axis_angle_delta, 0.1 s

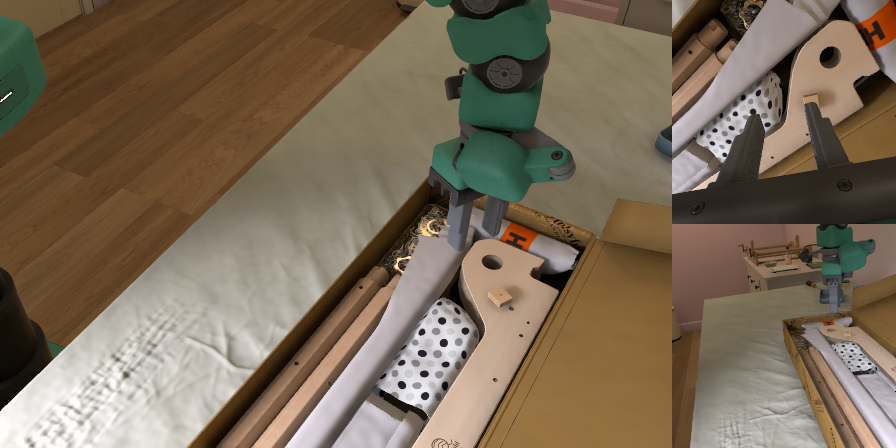R 726 134 904, 1 1 -100, 60 80 1, 37. Camera 791 -435 1413, -28 69 -67, 92 39 1

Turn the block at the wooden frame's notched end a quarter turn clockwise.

position: -0.4 -0.1 0.3; rotation: -0.41 0.89 0.18 0.5
